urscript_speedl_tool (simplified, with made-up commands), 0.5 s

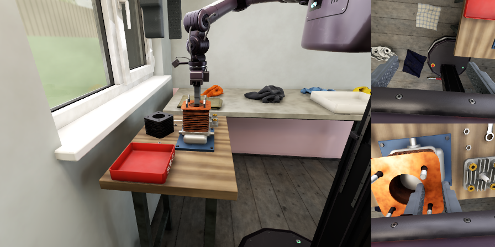R 44 221 753, 0 100 0, 15 0 99, 28. L -26 -16 292, 0 100 0, 14 0 99, 110. Base. Camera 383, -1 40 92, 100 2 0

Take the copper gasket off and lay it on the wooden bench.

right: speedl(in_tool([-0.004, -0.017, -0.115, 0.00, 0.00, 0.00]), a=5)
right: rq_move(255)
left: speedl(in_tool([-0.001, 0.000, 0.000, 0.00, 0.00, 0.00]), a=5)
left: rq_move(0)
set_base([0.000, 0.000, 0.000])
